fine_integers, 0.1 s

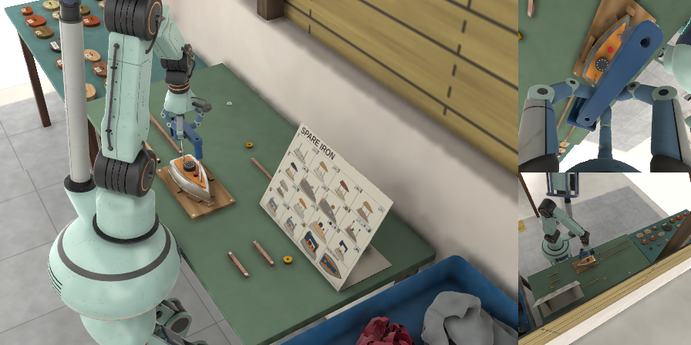R 224 231 198, 0 2 -100, -100 -1 0, 30, tips 0 -26 132, 17 12 131, -18 12 131. Base. Camera -335 -1155 1246, 39 67 -63, 86 -51 0
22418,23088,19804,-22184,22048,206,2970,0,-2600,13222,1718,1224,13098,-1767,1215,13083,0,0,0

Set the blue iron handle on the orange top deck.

22453,23137,19787,-22143,22078,221,1516,0,-2001,12991,1617,625,12898,-1565,736,12883,-17,18,0
